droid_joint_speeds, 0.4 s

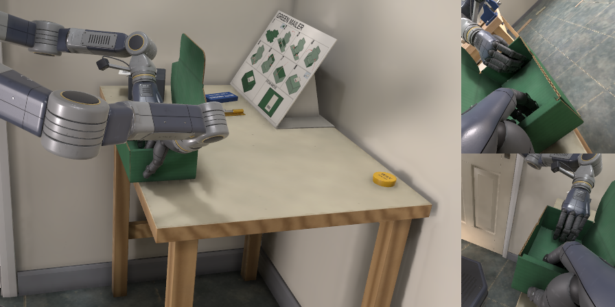R joints 43 82 -99 63 138 -81 -69, 469 -159 828, -36 17 -92, 7 98 16, 4, tips 16 38 123, 20 57 124, 4 58 123, -12 57 121, -28 59 109. L joints 33 72 -80 74 102 -72 -59, 505 57 816, 1 -3 -100, 8 100 -3, 62, tips 15 -8 125, 22 -84 125, 4 -87 125, -12 -86 122, -27 -85 110. Torso joints 468. Base. Camera 174 -1288 1389, 37 84 -40, 93 -36 9

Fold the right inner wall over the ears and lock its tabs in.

[0.11, 0.05, 0.00, 0.18, -0.01, 0.13, 0.02, 1.00, 0.000, 0.000, 0.000, 0.000, 0.000, 0.000, 0.000, 0.000, 0.000, 0.000, 0.000, 0.000, 0.000, 0.000, 0.000, 0.02, 0.02, 0.01, 0.04, 0.00, -0.01, 0.03, 0.49, 0.000, 0.000, 0.000, -0.003, 0.000, 0.000, 0.001, 0.003, 0.000, 0.000, 0.000, 0.000, 0.000, 0.000, 0.000, 0.002, 0.000, 0.000, 0.002]
